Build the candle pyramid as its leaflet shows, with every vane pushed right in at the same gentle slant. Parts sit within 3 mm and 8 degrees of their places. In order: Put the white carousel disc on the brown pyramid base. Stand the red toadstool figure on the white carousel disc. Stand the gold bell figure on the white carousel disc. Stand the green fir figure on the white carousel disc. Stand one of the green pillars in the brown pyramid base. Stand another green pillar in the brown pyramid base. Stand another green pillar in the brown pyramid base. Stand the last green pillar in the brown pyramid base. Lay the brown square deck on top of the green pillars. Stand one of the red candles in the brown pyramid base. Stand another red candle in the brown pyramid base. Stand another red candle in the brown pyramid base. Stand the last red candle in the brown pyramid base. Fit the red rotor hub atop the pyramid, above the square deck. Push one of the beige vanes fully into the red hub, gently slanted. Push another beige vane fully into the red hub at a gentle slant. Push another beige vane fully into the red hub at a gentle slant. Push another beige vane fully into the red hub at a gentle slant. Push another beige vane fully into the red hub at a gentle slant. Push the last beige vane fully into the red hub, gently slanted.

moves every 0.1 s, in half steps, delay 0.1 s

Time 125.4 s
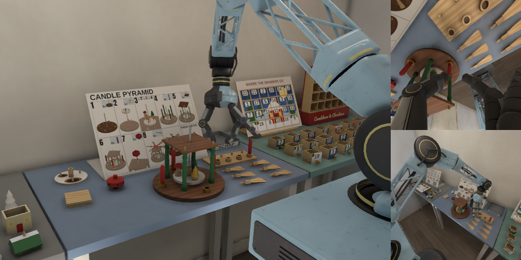C517 R525596544504595468600494494029t500472676i530625657m500525678r470623658e527469468

R525500527504408500500
R524502525504408500500
R524502525504408502500
R524500525504408502500
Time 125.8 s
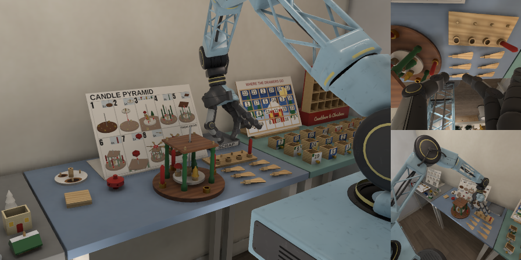C517 R531597550522596480581494559029t500472676i530625657m500525678r470623659e528469468

R527502526504408502500
R526502524504408502500
R529502525502408503500
R529500525501408506500
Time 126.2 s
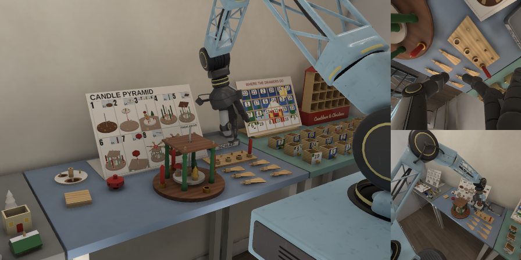C517 R537597557526596501516494599029t500472676i530625657m500525678r470623659e536461466

R529502525501410506500
R529500525500412504500
R529502525500416504500
R528502523499422505500
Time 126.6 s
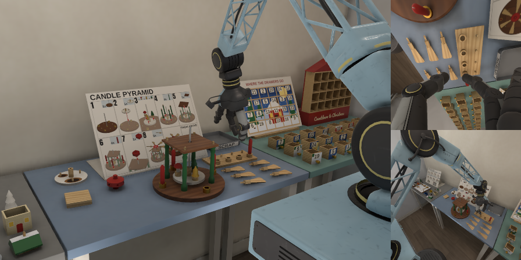C517 R542597562519597514459494591029t500472676i530625657m500525678r470623659e546456466

R527500522498426504500
R524500521498430504500
R522502522498432504500
R525502523498432504500
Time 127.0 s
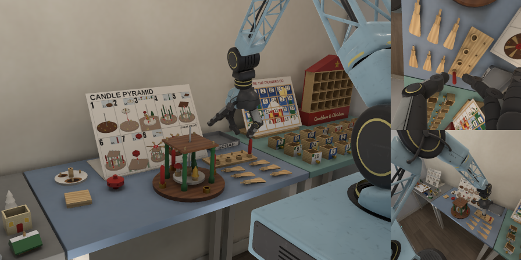C517 R547597568505598520414494550029t500472676i530625657m500525678r470623659e567453471

R525502523497432502500
R523502524497432502500
R523502524495428503500
R526502524495424503500
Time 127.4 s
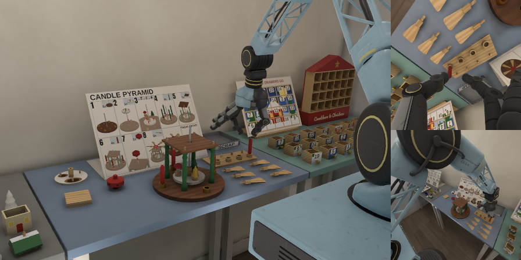C517 R551597572496598518400495507029t500472676i530625657m500525678r470623659e581455476

R527504526497424502500
R525506527496422500500
R519510524496428500500
R514520520498448501500
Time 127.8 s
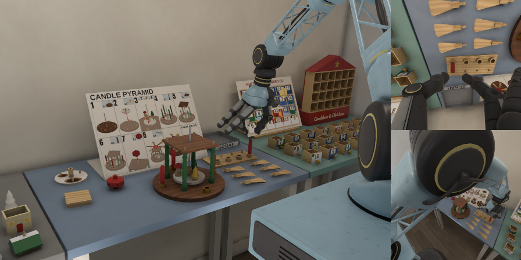C517 R557598578488599509416495446029t500472676i530625657m500525678r470623659e603466485

R506524510498468501500
hold
R501502502
hold
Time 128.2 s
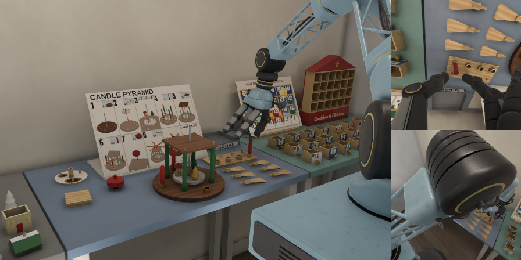C517 R558601579486599506425494434029t500472676i530625657m500525678r470623659e606470487

hold
R496524500
R492542502
R492548502500498500500
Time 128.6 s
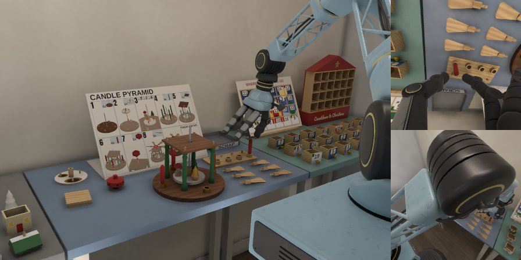C517 R557604580486599507425494434029t500472676i530625657m500525678r470623659e606471488

R494536501
R496520500
R498508501
hold
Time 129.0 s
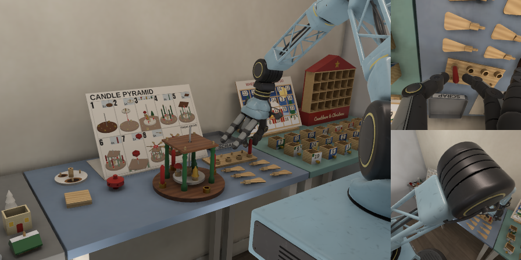C517 R556611580486599506425494434029t500472676i530625657m500525678r470623659e605475491

hold
Rt500501500m500499500r500502498
Rt500505500m500495500
hold
Rm500495500
